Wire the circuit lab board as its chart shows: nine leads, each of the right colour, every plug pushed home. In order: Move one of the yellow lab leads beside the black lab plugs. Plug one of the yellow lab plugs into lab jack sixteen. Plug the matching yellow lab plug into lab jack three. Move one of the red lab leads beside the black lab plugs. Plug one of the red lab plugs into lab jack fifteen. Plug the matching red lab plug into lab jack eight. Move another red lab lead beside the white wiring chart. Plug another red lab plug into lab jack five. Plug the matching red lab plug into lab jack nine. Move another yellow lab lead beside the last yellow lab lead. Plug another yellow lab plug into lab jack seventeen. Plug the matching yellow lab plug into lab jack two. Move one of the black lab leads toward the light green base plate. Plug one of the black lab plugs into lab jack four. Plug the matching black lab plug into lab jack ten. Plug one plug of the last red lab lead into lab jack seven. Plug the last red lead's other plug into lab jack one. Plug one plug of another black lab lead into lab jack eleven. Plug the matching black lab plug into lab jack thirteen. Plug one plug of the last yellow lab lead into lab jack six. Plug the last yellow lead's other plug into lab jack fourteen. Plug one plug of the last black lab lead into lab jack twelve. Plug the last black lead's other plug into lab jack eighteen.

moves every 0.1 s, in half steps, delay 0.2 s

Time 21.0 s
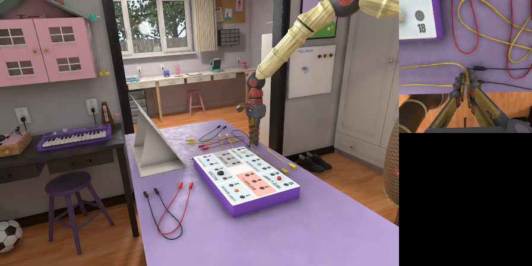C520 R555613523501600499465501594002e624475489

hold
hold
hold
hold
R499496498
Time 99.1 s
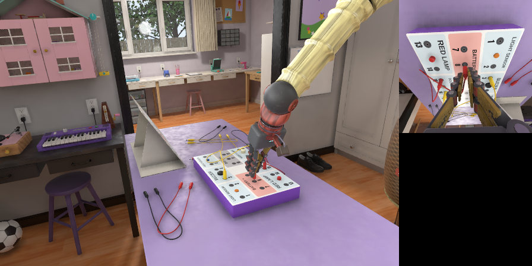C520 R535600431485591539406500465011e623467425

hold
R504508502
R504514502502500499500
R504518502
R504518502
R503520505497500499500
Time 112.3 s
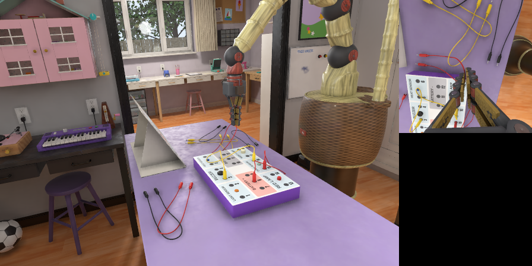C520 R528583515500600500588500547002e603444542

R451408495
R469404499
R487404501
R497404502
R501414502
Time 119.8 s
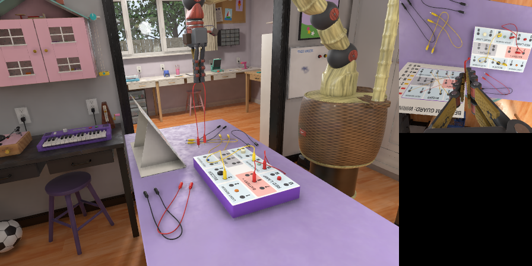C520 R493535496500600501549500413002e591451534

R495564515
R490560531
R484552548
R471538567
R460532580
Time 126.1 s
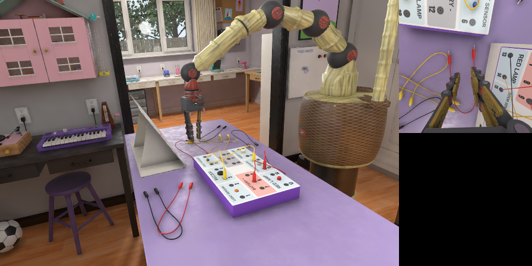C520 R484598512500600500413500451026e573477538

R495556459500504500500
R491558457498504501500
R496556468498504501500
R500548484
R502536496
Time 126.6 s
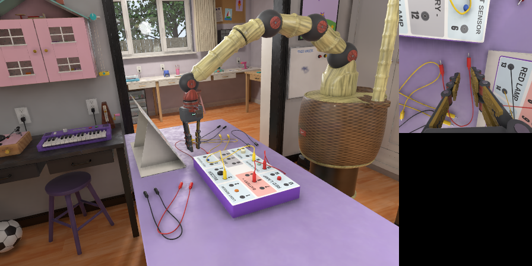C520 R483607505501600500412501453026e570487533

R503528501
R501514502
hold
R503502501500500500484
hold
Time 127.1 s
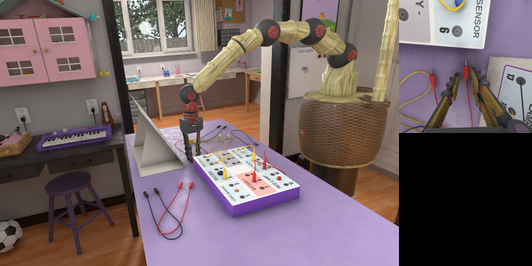C520 R482619502500600500411500454027e568494531

R503504501
hold
hold
hold
R502500503499500503497
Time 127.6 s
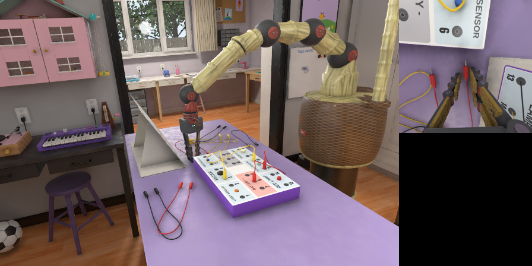C520 R482619502501600500411501454018e568495531

hold
hold
R502502503
R504502502500500500500
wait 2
R502472503
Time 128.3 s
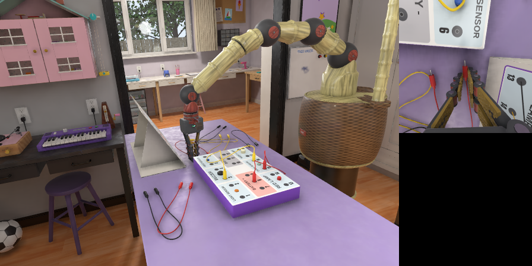C520 R482619502500600500411500454011e568495531

R504444502501500502500
R511418503510502506500
R526420508522504510500
R534446511532508516500
R539476512540510518500
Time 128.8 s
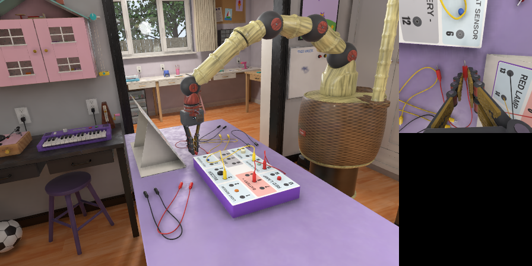C520 R484608502497600505411500455011e571487531

R542492513545508518500
R540494509547508517500
R543504499542508517500
R542518485536508514500
R533526477523504508500
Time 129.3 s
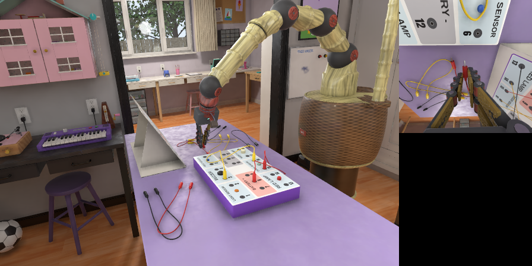C520 R494603505483590541408500462011e581479519

R521528476511502503500
R511514487
hold
hold
hold
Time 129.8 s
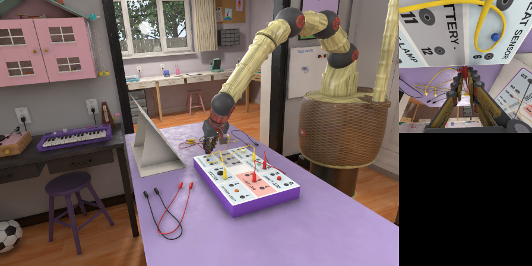C520 R499609500480582554406500465011e583487509

R502498496
R503496494
R504486491497500499500
R505476493492500498500
R507470492489500497500
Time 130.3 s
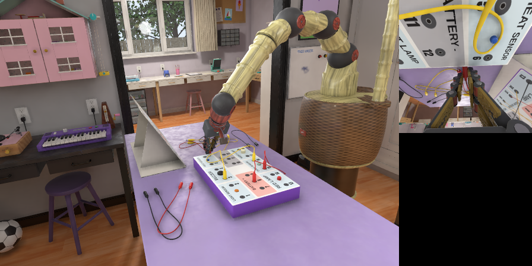C520 R500609499480582554406500465011e584488508

R507472489486500496500
R508476486485500495500
R507480484483500494500
R507484484483500494500
R505486485485502495494
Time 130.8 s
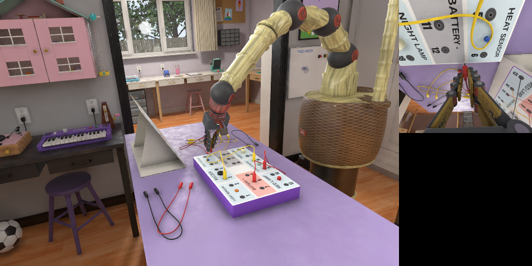C520 R501603496482587545406500465011e585481511

R504488495491502496494
R503488505496500498494
R501470506
R502448503
R501428493
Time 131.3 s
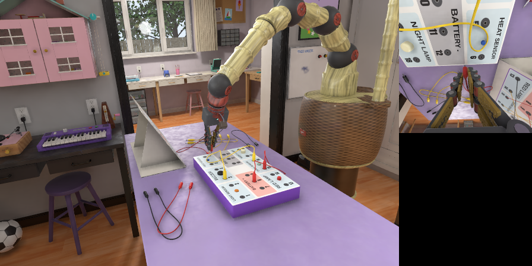C520 R502600493487592537406500465011e585477514

R502426478
R499446445
R498474416
R499494402
R498504404
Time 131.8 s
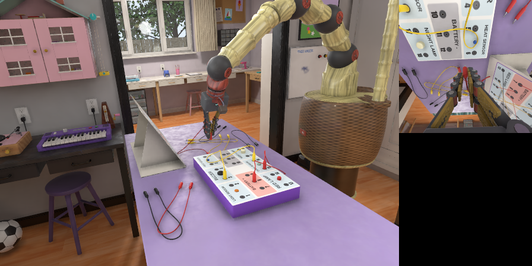C520 R502585485486592536406500465010e589471513

R502528435
R503550469
R503554494
R503540501
R504520502
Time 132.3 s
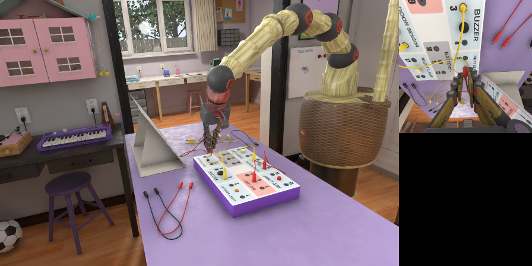C520 R501593466487592537406501465010e587485501

R504504502498500501500
hold
R502496503
hold
R499500503497500499500
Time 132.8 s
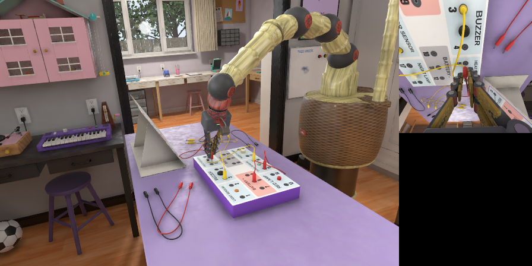C520 R501597466486592536406500465010e586488501

R500504504495500499500
R500506504495500499500
R500504504
R502506503
R505506504
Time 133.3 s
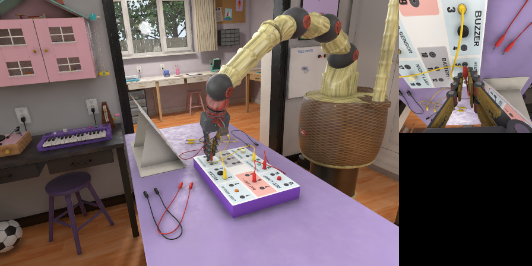C520 R501599467487593534406500465010e585488502

R505504504
hold
hold
R504506502
R504512502
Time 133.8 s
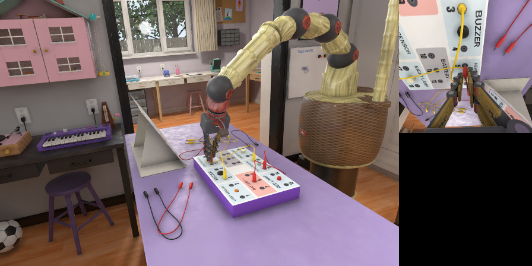C520 R501600467487593533406499465010e585489502

R504518502
R505520504
R503520505
R504520507496500498500
R502518508494500497500
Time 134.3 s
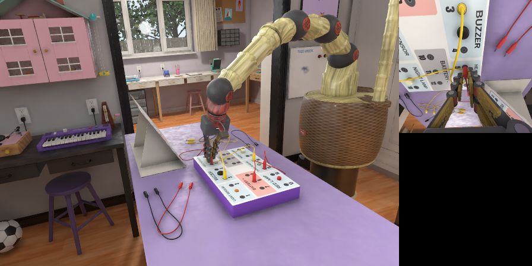C520 R501602467487593534406500465010e585491501

R502512508494500497500
R503506505500500500500
R504500502508500502500
R503498501
hold
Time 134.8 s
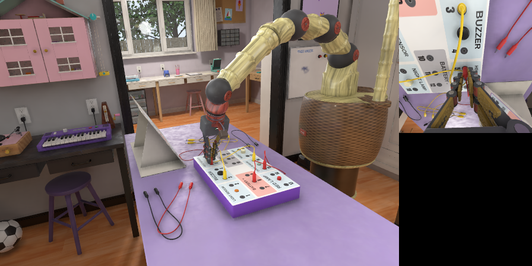C520 R501603467488594531406500465010e584490502

hold
R503498505499500503511
R503498505501500502500
hold
hold
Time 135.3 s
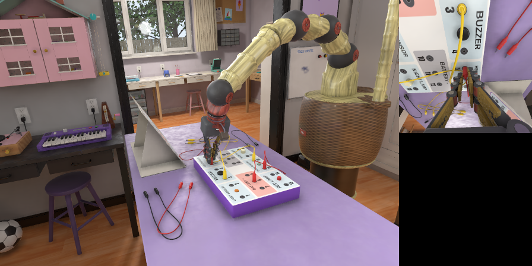C520 R501603466487593533406499465010e585491501

hold
hold
R503486498
R505470493
R507452489497500499505
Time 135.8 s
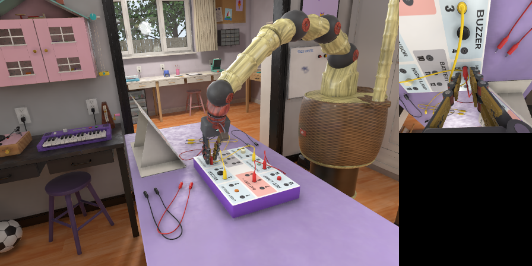C520 R501603467487593534406500465022e585491501

R509440488495500499500
R506434490488500495500
R504432495479500491500
R502440499476500491500
R503454501480500493500
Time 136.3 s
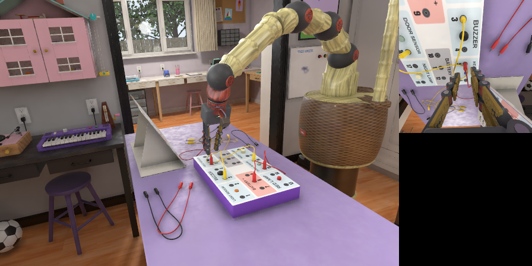C520 R502590463489595528406500465027e587483502

R503472501488500495500
hold
hold
hold
R502494503
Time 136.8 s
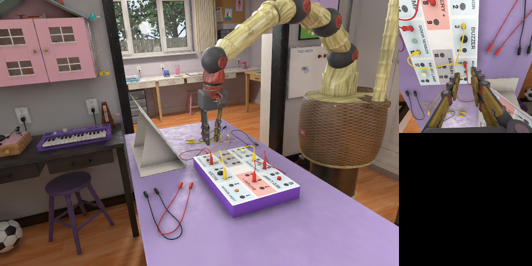C520 R502583463494598516406500465027e587475508

hold
hold
R503496505
hold
hold
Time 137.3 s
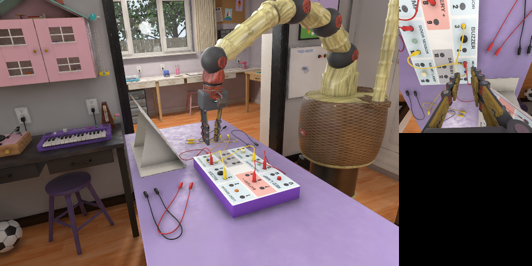C520 R502582463494598516406500465027e587475508

hold
R500496528497498499500
R495500556495496499500
R492500587494494497500
R491502606491492496500
R488502613491492496500
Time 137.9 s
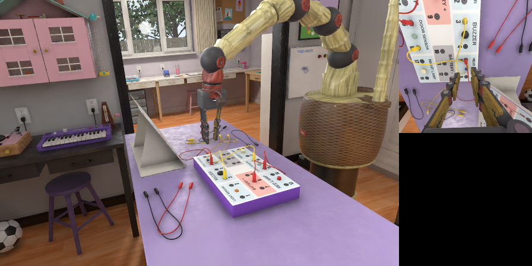C520 R501583468494599514407500463027e587472512

R490504612491492496500
R489504610493492495500
R490506612494492497500
R489510610494492497500
R492520603494492497500
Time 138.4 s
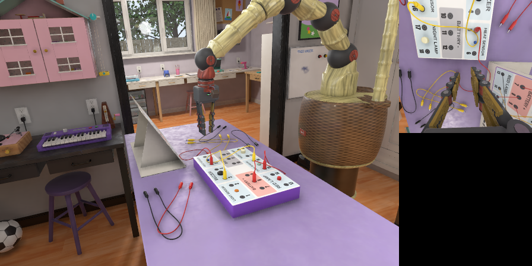C520 R498585497497600506410500457027e585464530

R494542579494494497500
R498560549496496498500
R499558523
R500540509
R502518503
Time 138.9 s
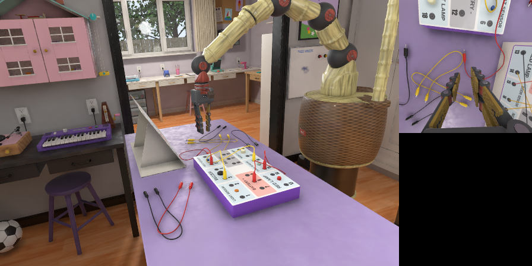C520 R495594520500600499413500451027e580466542

R504502502
hold
hold
hold
hold
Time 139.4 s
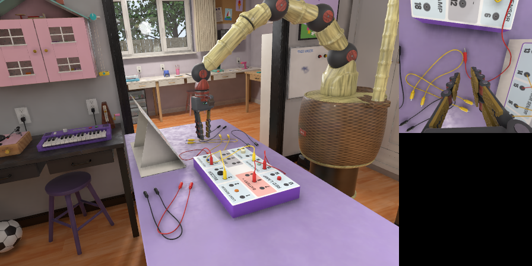C520 R495600521500600500413500451027e579469542

R502496499
R502496499
hold
R501498502
hold
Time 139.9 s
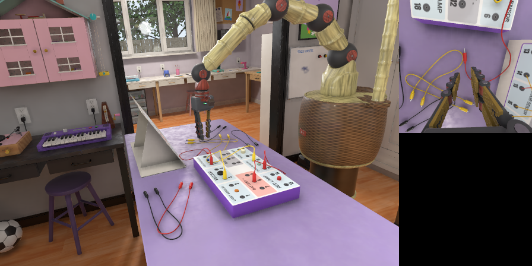C520 R495600520500600500413500451027e579470542

hold
R508512491500500500491
R516530479
R522548469500498500500
R521552468
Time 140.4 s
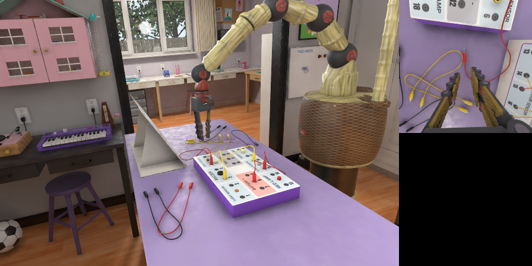C520 R495601519500600500413500451027e578470541

R517550477
R508540491
R506532499
R503524501498500501524
R503512501
